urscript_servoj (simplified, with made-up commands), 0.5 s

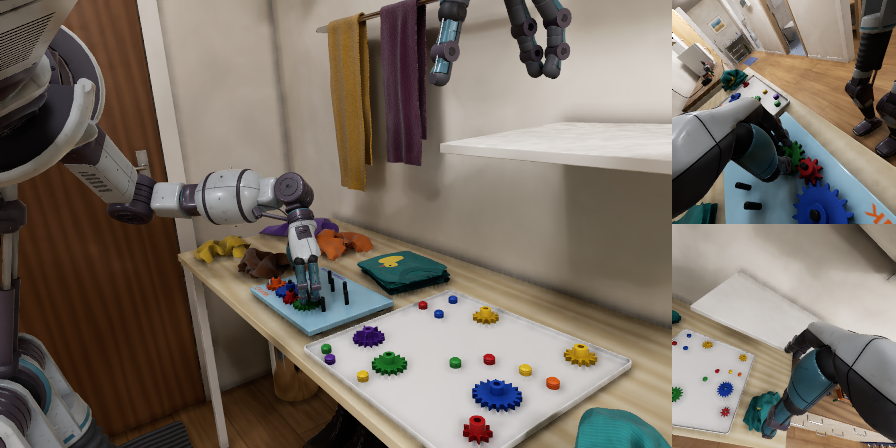R joints 127 77 -92 124 80 -80 48, 566 -353 524, 0 0 -100, 100 0 0, 119, tips 21 -14 152, 30 130 154, 6 130 155. L joints 30 52 -34 110 86 -73 -62, 484 215 52, -1 -2 -100, 8 100 -2, 12, tips 21 -43 152, 33 -76 154, 8 -74 154. Torso joints 547. Camera 165 -845 518, 35 90 -26, 92 -38 -8
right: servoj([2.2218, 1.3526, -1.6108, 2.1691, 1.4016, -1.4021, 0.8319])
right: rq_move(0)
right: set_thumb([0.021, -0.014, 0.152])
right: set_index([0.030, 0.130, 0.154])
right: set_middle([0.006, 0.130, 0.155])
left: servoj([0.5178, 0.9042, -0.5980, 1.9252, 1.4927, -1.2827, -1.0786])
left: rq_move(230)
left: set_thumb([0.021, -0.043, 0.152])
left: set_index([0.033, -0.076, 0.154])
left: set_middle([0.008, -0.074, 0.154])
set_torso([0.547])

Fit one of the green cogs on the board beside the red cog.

right: servoj([2.2226, 1.3528, -1.6102, 2.1694, 1.4020, -1.4026, 0.8320])
left: servoj([0.5162, 0.9065, -0.5966, 1.9297, 1.4935, -1.2818, -1.0766])
left: rq_move(226)
left: set_thumb([0.021, -0.042, 0.152])
left: set_index([0.033, -0.077, 0.154])
left: set_middle([0.008, -0.075, 0.154])
